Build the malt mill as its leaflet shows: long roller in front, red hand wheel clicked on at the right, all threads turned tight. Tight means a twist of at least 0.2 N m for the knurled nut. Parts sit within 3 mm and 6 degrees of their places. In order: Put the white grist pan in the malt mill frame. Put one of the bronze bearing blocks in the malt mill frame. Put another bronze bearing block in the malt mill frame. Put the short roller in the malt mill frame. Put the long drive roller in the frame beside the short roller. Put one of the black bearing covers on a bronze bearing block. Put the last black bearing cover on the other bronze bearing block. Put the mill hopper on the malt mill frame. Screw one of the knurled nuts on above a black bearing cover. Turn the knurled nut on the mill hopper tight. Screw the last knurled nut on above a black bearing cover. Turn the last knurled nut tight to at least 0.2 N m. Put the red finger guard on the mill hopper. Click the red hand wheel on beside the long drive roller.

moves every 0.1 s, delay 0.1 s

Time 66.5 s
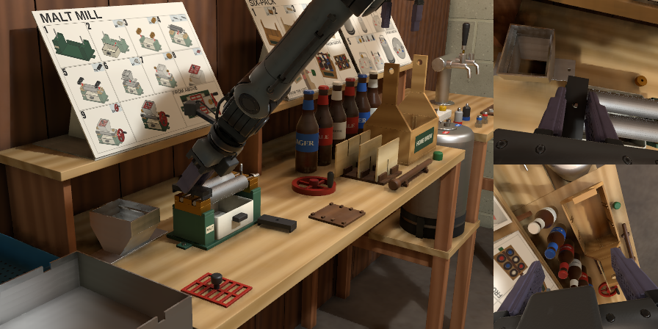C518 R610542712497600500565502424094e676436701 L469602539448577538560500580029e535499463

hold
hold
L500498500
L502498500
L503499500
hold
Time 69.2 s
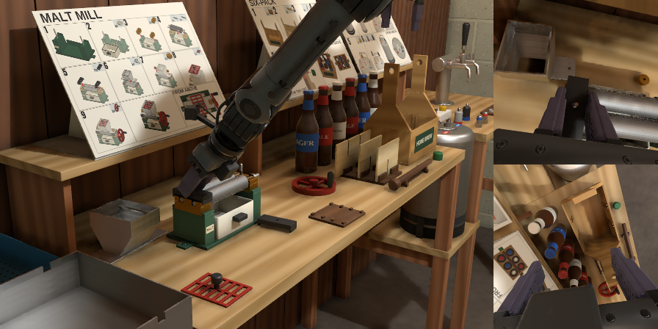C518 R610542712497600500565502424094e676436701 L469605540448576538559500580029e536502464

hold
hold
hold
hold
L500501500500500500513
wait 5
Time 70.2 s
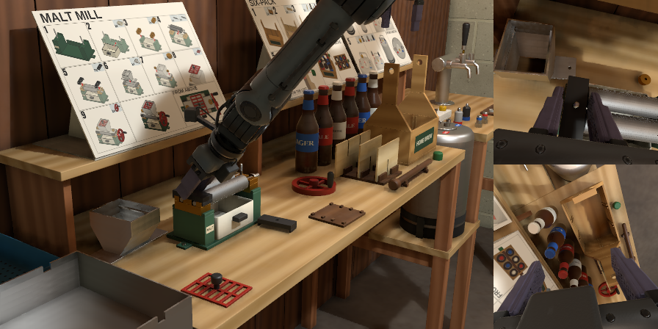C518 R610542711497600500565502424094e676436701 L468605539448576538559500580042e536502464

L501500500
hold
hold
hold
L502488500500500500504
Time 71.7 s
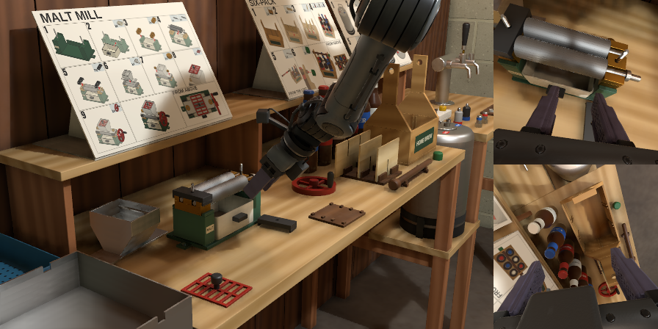C518 R610542711497600500565502424094e676436701 L506612553444577532551500586046e551516465

L522515517
L511507509
hold
L500501500
hold
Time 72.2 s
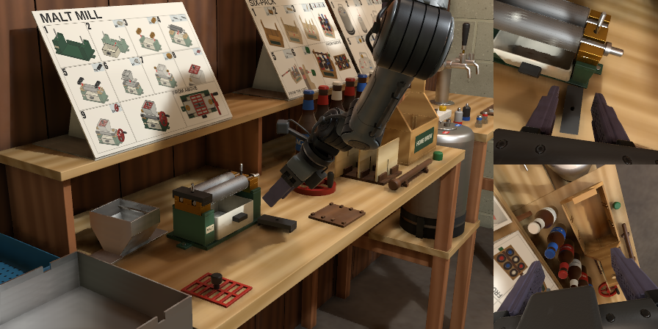C518 R610542711497600500565502424094e676436701 L512616558444577532549500587046e555523469

L501502500
L500512500
L501523502
L501526503
L500524501
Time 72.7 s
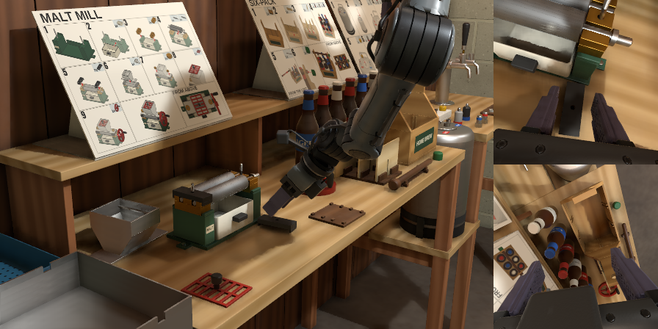C518 R610542712497600500565502424094e676436701 L512624559444576532549500587046e557527473

L500515499
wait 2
L500500499500500500460
L500500500500500500460
L500500500500500500460
hold
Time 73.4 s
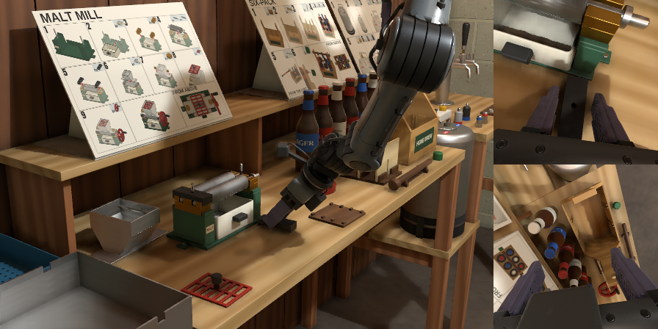C518 R610542711497600500565502424094e676436701 L512628558444577532549500587046e558529475

L500500500500500500460
hold
hold
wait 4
L500488500
L501475500500501500500e497489487
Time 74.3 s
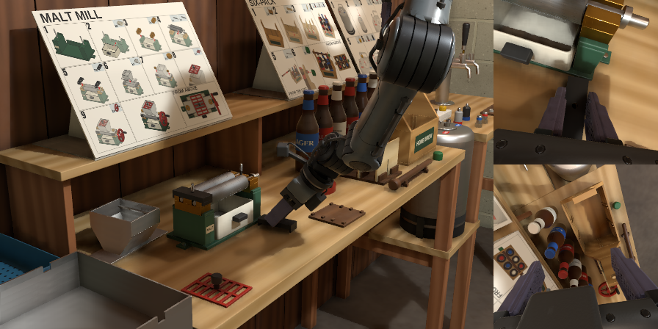C518 R610542712497600500565502424094e676436701 L512627558444577532549500587029e558528474

L501464499500502500500
L502457500500503500500
L497453503500503500500
L492455507500503500500
L482461514500504500500
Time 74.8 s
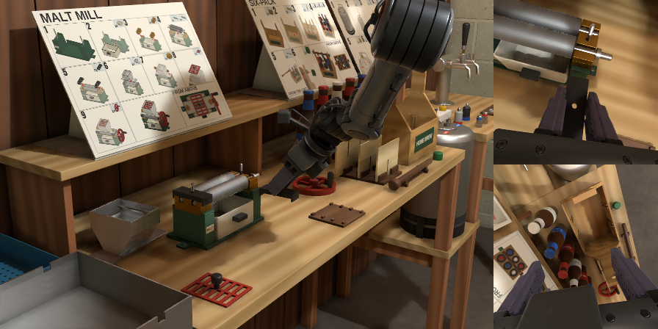C518 R610542711497600500565502424094e676436701 L512605559446577534553500585029e551516464

L473469519500504500500
L465480523500504500500
L464492524500503500500
L472503519501502499500
L484510511501502499500
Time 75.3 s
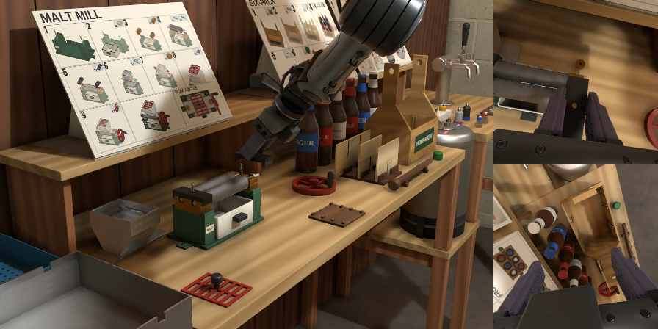C518 R610542712497600500565502424094e676436701 L496594570448576537558500581029e542515470

L493509504500501500500
hold
hold
hold
L500502499
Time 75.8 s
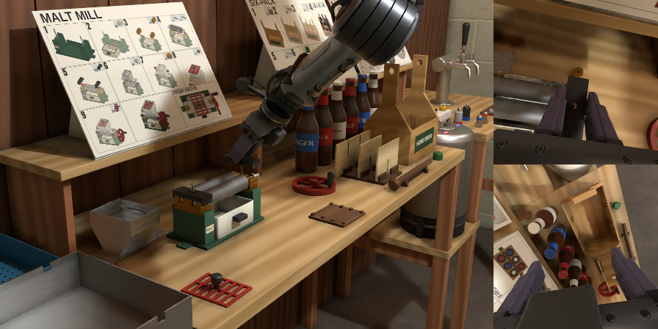C518 R610542711497600500565502424094e676436701 L493597572448577538559500580029e542517471

L499504499
L499505499
L500505500
L500504500
hold
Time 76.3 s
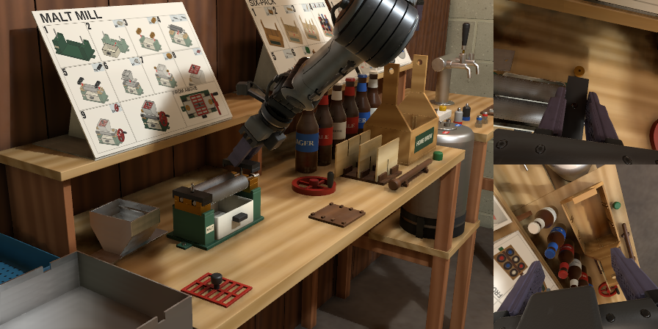C518 R610542712497600500565502424094e676436701 L493599572448577538559500580029e542518472

hold
hold
L500502500
L500505500
L500506500
L500506500
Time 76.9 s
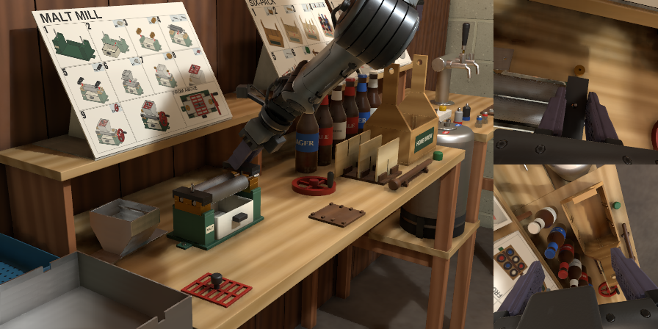C518 R610542712497600500565502424094e676436701 L493601572448577538559500580029e543519472

L500505500
L500505500
hold
hold
hold
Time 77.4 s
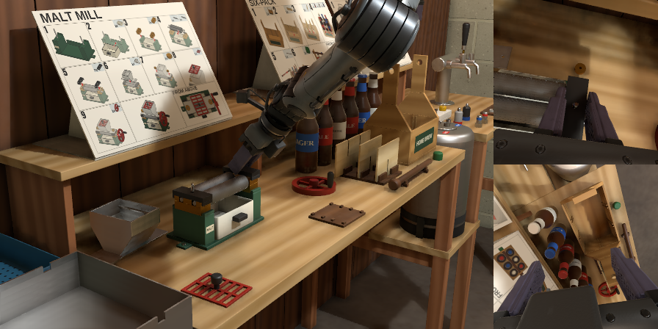C518 R610542712497600500565502424094e676436701 L493603572449577538559500580029e543520473

L500503500
L500505500
L500505500
L500504500
hold
hold
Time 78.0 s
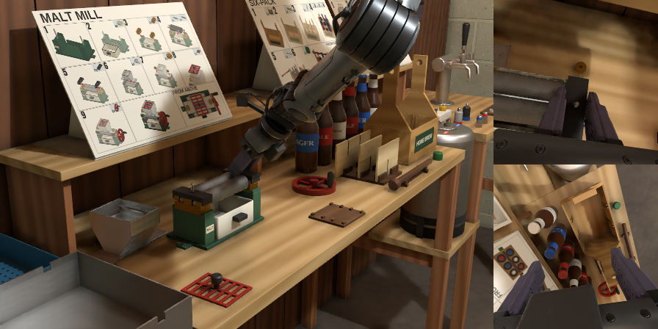C518 R610542712497600500565502424094e676436701 L493605572448576538559500580029e544521474

L500501500500500500513
hold
hold
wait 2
L500500499
hold
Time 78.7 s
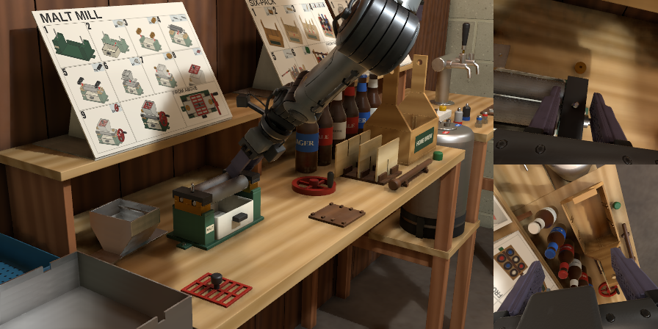C518 R610542712497600500565502424094e676436701 L493605572448576538559500580042e544521474

hold
L500488499500500500540
L497476498500500500540e497489491
L483473491500499500540
L470478483500498500540
L460486477500498501540
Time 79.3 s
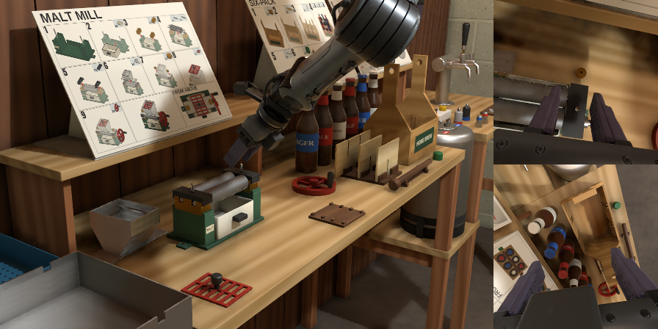C518 R610542712497600500565502424094e676436701 L488596569448576538559500581050e540514470

L459495474500498501537
L460501472501498501500
L460504471501498501500
L460508470500498500500
L461510471500498500500
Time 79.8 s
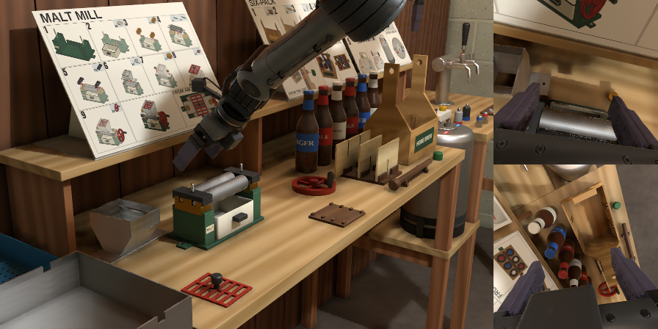C518 R610542711497600500565502424094e676436701 L466595555445575536555500583094e536508468

L461511471500498501500
L462513472500498501500
L462513472500498501500
L462512474501498501500
L468510478
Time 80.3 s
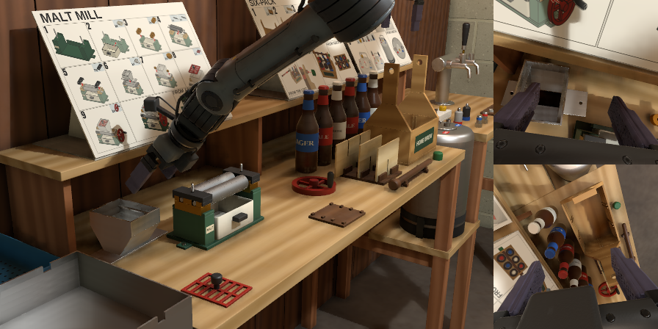C518 R610542712497600500565502424094e676436701 L444602539443574535552500585094e532510473

L477508484500499500500
L487505491
hold
hold
hold
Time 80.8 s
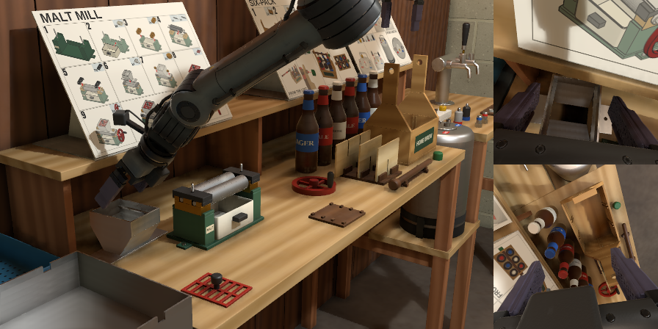C518 R610542711497600500565502424094e676436701 L435605534443574535552500586094e530512477

L501509500
L501519501
L502523502
L501520500
L500512499
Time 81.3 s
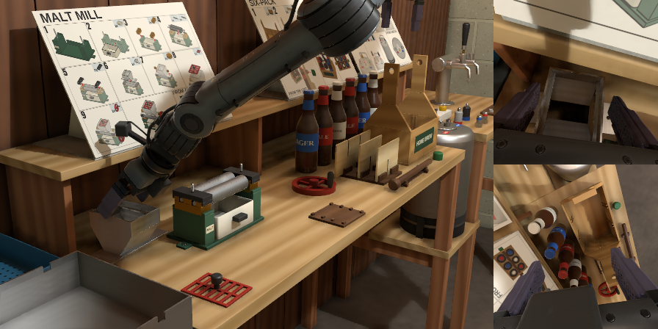C518 R610542712497600500565502424094e676436701 L436613534443574535552500586094e531517482

hold
hold
L500501500499500500460
L500501500499500500460
L500500500500500500460
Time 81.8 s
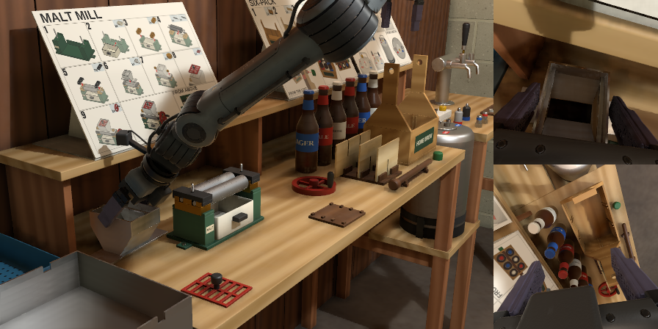C518 R610542711497600500565502424094e676436701 L436615534442574534552501586094e530518483

hold
hold
L500500500500500500460
L500500500500500500490
L500500500500500500490
L500500500500500500490
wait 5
L501488497
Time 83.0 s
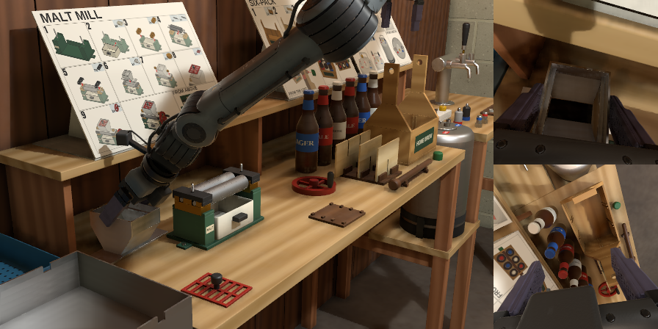C518 R610542711497600500565502424094e676436701 L436615534442574534552501586086e530518483

L501476491e504486479
L502467478
L506465468
L509463463
L511464464
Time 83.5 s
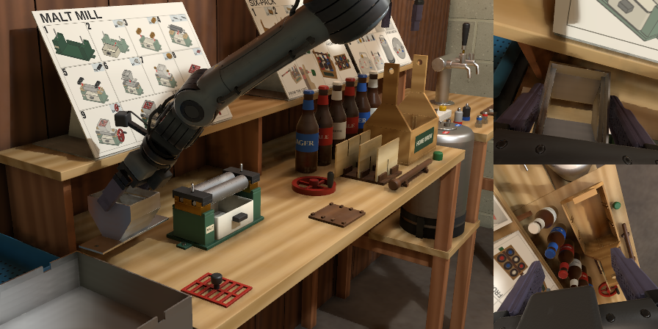C518 R610542711497600500565502424094e676436701 L438600523442574534551501586086e533503467

L512465467
L513465470
L515466477
L518469486e471424512
L520471491e474431522
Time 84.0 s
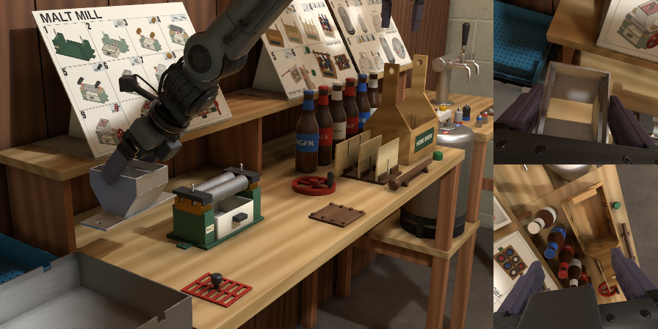C518 R610542711497600500565502424094e676436701 L446581507443574534552500586086e525466462

L525468495e481440524
L531466502e488445524
L533472517500501500500
L533482530500502500500
L530491539500502500500
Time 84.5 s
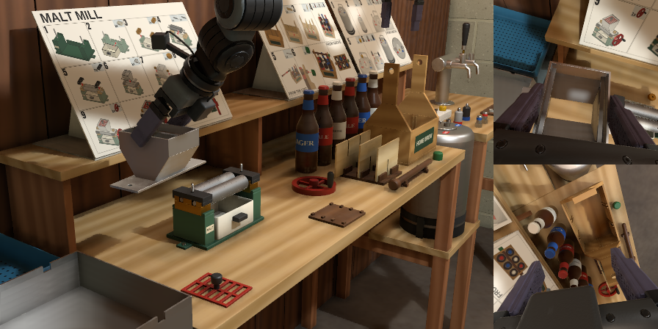C518 R610542711497600500565502424094e676436701 L462565510443575534552501585086e519441472

L526498544500503500500
L522505546501503500500e499517494
L520510547501503500500e499529491
L518514547500503500500
L515517545500503500500
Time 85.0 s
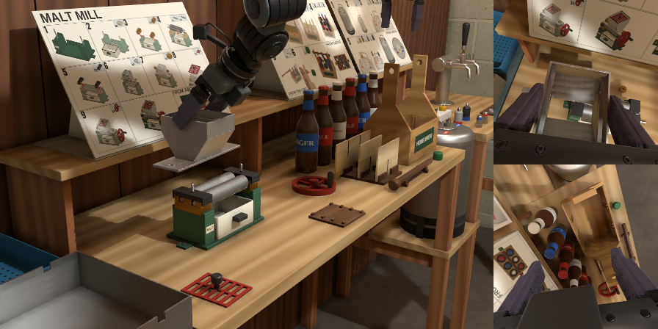C518 R610542711497600500565502424094e676436701 L475567535444574537556501583086e520453468

L511517537
L507516529501501500500e537578477
L505516527501502500500e529566492
L504518524e521555503
L503521516500501500500
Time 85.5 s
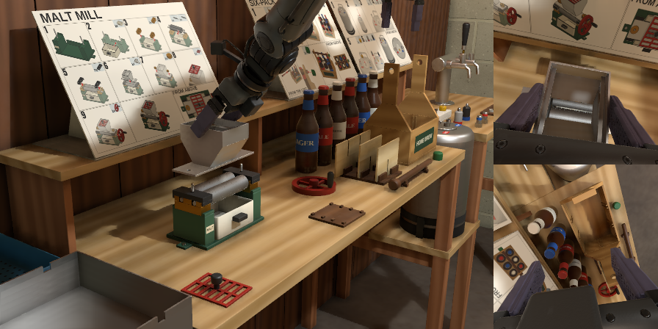C518 R610542711497600500565502424094e676436701 L480577553446574539559501581086e536491459

L502513508
hold
L499499499
hold
L500500500
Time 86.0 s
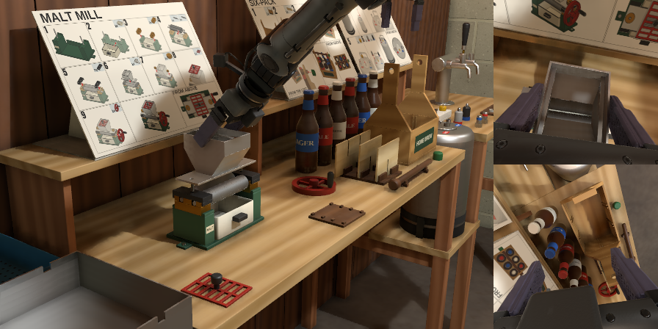C518 R610542711497600500565502424094e676436701 L481582556446574540560501580086e538497460

L500502500
L501504499500500499500
L501505499
L500505500
L500504501
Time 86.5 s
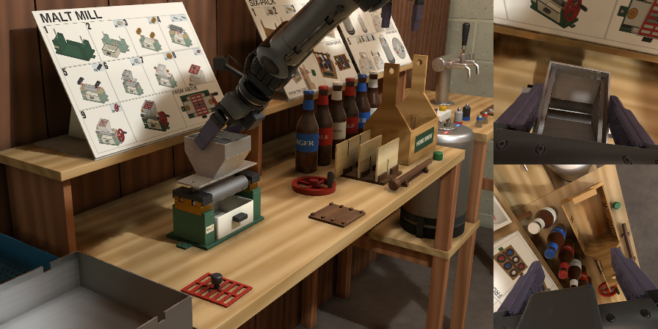C518 R610542711497600500565502424094e676436701 L481584556446575540560500580086e538499460

hold
hold
L500499499
hold
L500502500
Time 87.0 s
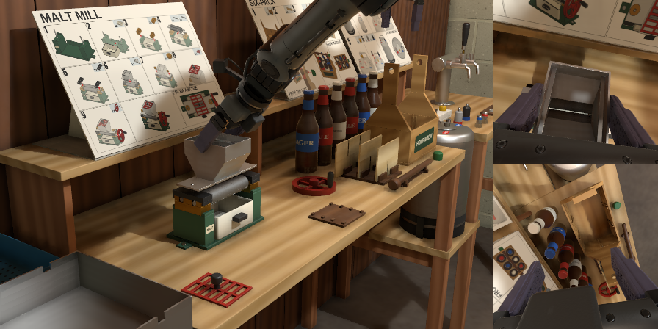C518 R610542712497600500565502424094e676436701 L481584556446575540560500580086e539499460

L500505500
L500506500
L500505500
L500504500
L500504500
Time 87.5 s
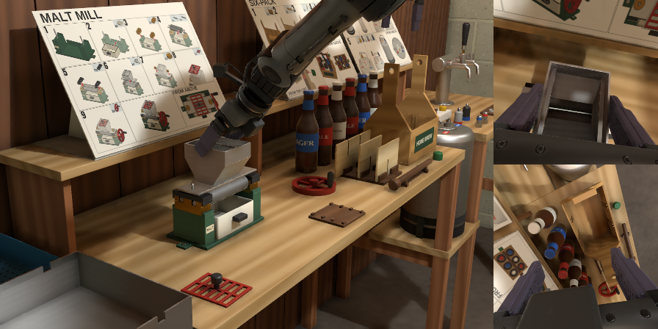C518 R610542711497600500565502424094e676436701 L481587556447575540560500580086e540501461

hold
hold
hold
L500502499500500499510
hold
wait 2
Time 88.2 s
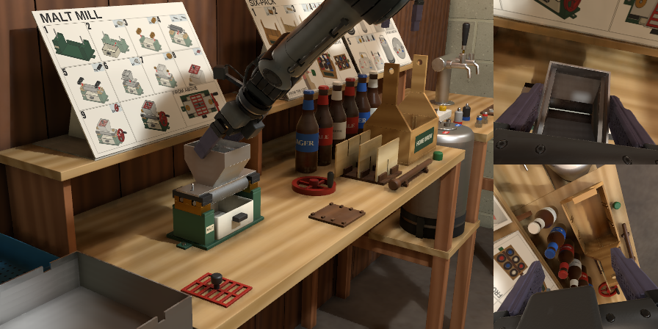C518 R610542712497600500565502424094e676436701 L481588556446575539559501580093e540502461

hold
hold
L500500500
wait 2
L500486500
L501474500500498499460
L504478500497491494460
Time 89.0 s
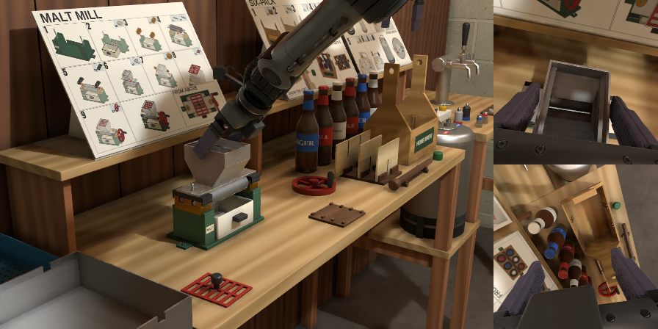C518 R610542712497600500565502424094e676436701 L481584556447575539559500581094e538497460

L510489501494483489460
L511494503494479489460
L511497503495479490462e492532527
L512499504496479490500e484530535
L511500505497479490500e482530542
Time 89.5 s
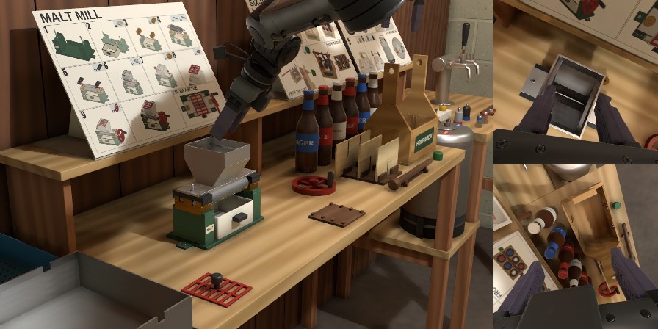C518 R610542711497600500565502424094e676436701 L486579556452586516530499595054e534509471

L513501507498479490500e474520545
L511501507499483491500e462493537
L507500505499486493500e458472526
L506501501499487494500e463467521
L507502502500488495500e471470520
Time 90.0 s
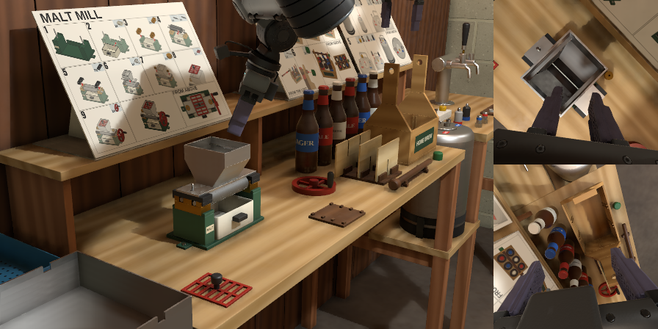C518 R610542711497600500565502424094e676436701 L491579559463593500498499600038e516504488

L507502502500488494500e477475519
L510502505501482492500e478476524
L515504510502474489500e480481528
L517505512504470488500e485485525
L518506513505469489500e488486519
